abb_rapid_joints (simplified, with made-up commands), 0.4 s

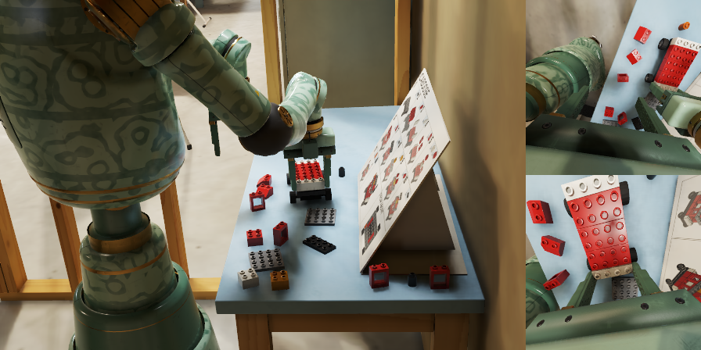R joints 40 3 -60 70 66 -107 18, 426 -8 793, 0 1 -100, 94 -35 0, 63. L joints 46 20 -79 118 93 -130 25, 284 37 895, 0 0 -100, 94 -34 0, 83. Torso joints 399. Base. Camera -141 -1210 1440, 32 85 -42, 92 -39 -8
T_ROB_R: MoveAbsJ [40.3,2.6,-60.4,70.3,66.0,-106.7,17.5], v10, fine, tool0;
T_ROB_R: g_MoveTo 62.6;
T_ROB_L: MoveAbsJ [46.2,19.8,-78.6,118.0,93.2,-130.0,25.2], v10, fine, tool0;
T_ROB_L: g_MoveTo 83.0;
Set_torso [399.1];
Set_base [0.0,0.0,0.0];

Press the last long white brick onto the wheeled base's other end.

T_ROB_R: MoveAbsJ [40.1,2.5,-60.8,69.1,64.9,-105.1,16.5], v20, fine, tool0;
T_ROB_R: g_MoveTo 52.6;
T_ROB_L: MoveAbsJ [46.3,19.8,-78.5,118.0,93.3,-129.9,25.1], v10, fine, tool0;
Set_base [0.0,-0.1,0.0];
